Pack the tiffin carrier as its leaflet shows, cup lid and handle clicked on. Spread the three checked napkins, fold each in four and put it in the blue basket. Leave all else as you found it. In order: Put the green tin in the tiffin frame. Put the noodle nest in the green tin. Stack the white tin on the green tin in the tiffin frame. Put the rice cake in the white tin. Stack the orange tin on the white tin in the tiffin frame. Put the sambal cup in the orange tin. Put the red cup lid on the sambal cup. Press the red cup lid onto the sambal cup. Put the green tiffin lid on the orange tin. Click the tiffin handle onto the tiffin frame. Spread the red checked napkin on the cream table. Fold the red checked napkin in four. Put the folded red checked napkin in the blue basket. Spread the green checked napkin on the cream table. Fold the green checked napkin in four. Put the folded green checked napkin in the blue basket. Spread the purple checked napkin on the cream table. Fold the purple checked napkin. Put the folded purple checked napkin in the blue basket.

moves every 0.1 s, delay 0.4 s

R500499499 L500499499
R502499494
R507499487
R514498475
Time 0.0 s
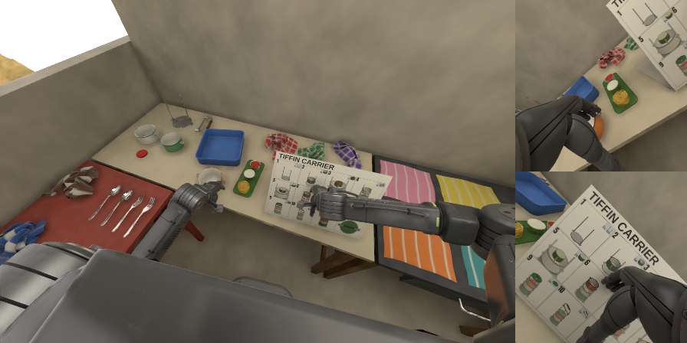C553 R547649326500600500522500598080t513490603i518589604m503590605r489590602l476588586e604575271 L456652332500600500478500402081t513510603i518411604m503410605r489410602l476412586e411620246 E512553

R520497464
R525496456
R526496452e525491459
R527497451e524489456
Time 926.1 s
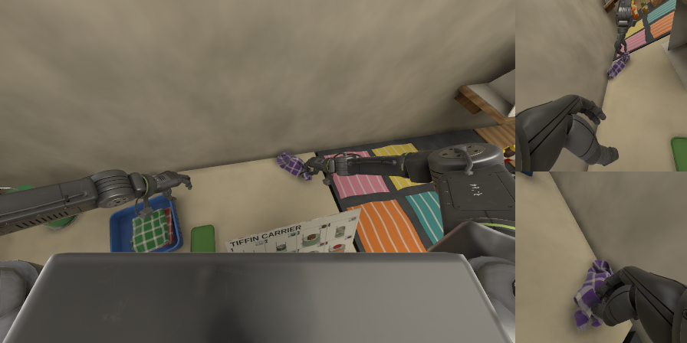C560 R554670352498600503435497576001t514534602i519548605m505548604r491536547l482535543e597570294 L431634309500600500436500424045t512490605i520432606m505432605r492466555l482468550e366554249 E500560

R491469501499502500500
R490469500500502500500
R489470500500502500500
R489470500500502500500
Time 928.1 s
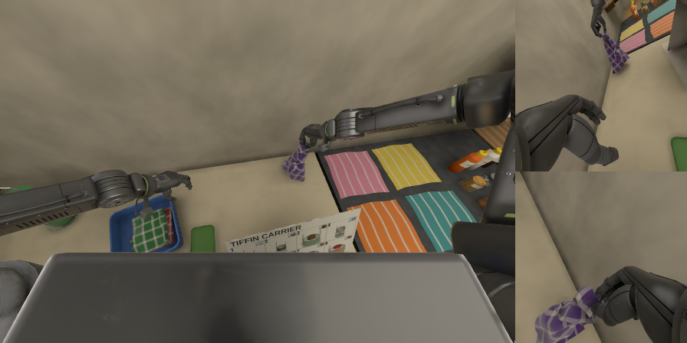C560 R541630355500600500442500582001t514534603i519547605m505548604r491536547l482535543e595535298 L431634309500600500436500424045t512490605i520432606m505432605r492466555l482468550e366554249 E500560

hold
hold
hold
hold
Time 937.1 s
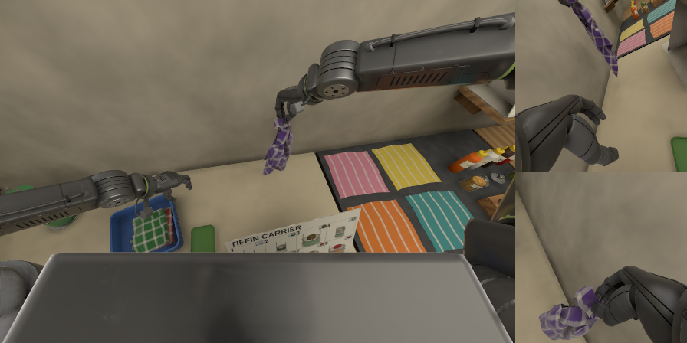C560 R514588346500600500444500583001t514534603i519547605m505548604r491536547l482535543e593521295 L431635309500600500436500424045t512490605i520432606m505432605r492466555l482468550e366554249 E500560

hold
hold
hold
hold
hold
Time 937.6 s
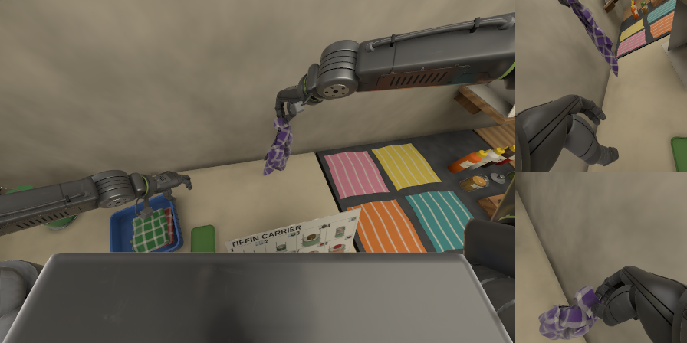C560 R514588346500600500444500583001t514534603i519547605m505548604r491536547l482535543e593521295 L431635309500600500436500424045t512490605i520432606m505432605r492466555l482468550e366554249 E500560

hold
B500500501
B500504507
B499511519
B498520532
B497528545
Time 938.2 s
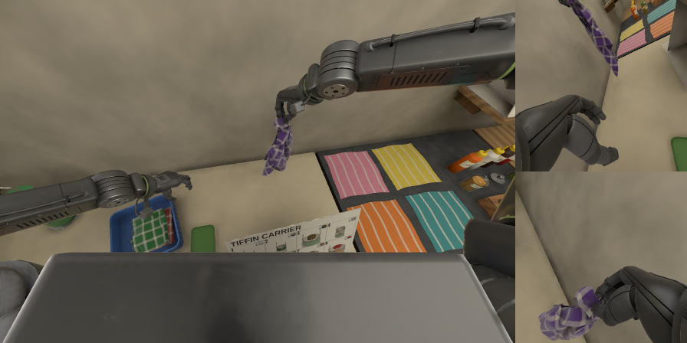C560 R514588346500600500444500583001t514534603i519547605m505548604r491536547l482535543e593521295 L431635309500600500436500424045t512490605i520432606m505432605r492466555l482468550e366554249 E500560

B495534556
B494539565
B494543571
B494545575
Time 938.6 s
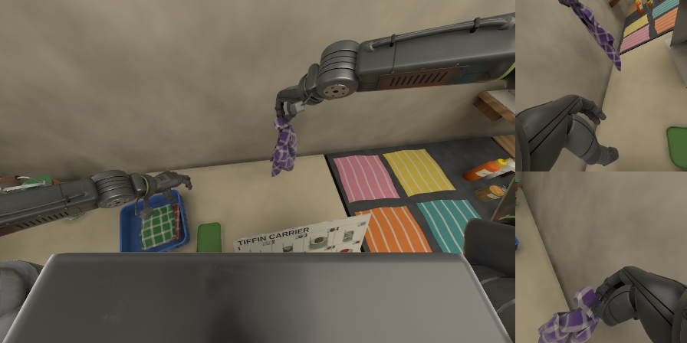C560 R514588345500600500444500583001t514534603i519547605m505548604r491536547l482535543e590521295 L430634309499600500436500424045t512490605i520432606m505432605r492466555l482468550e364554248 E500560

B493546577
B493545576
B494542571
B494538564
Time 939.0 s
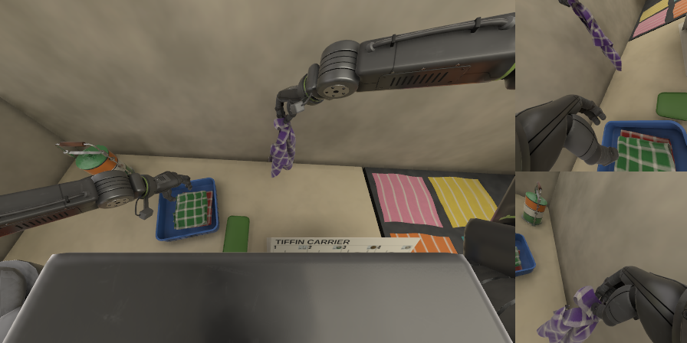C560 R514588345500600500444500583001t514534603i519547605m505548604r491536547l482535543e593521295 L431635309500600500436500424045t512490605i520432606m505432605r492466555l482468550e366554248 E500560

B495533555
B497527545
B498520533
B499511519
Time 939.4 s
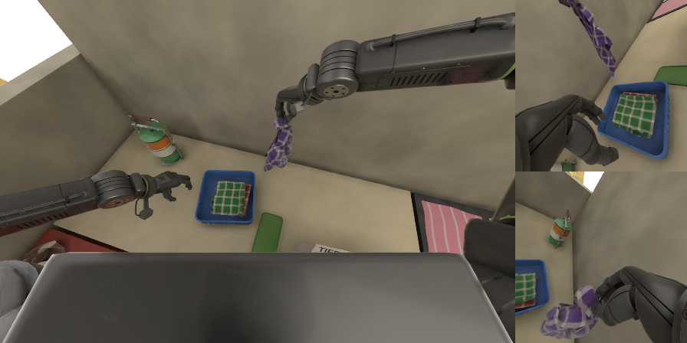C560 R515588345501600500444500583001t514534603i519547605m505547604r491536547l482535543e594521295 L431635309500600500436500424045t512490605i520432606m505432605r492466555l482468550e367554248 E500560

B500504508
B500501509
B501503520
Ri499492497 B501505533
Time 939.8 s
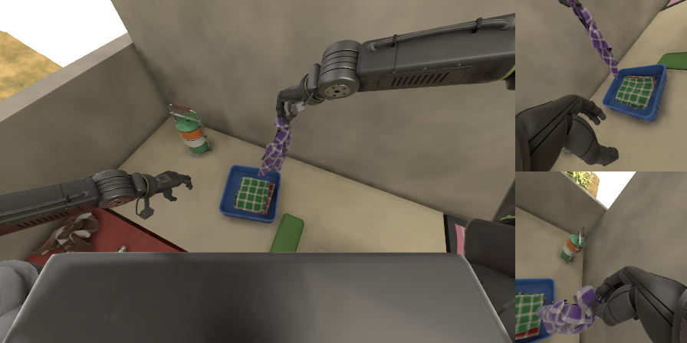C560 R515588346501600500444500583001t515534603i519547605m505547604r491536547l482535543e595521295 L432635309500600500435500424045t512490605i520432606m505432605r492466555l482468550e368555249 E500560

B501507545
B501509555
B502510564
B502511570
